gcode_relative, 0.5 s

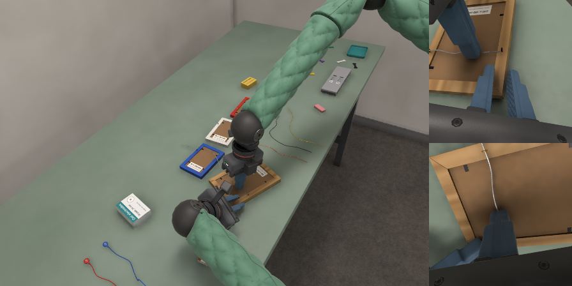R 799 -367 26, 12 7 -99, -85 -50 -14, 0. L 812 -306 23, -57 -60 -56, -47 80 -38, 17. Camera 857 275 785, 1 -74 -67, -100 5 -7

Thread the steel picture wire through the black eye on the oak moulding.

T1 G91 G1 X-2.0 Y2.1 Z1.9 A0.0 B0.0 C0.0 S0.1
T2 G91 G1 X0.1 Y0.2 Z0.0 A0.0 B0.0 C0.0 S12.5
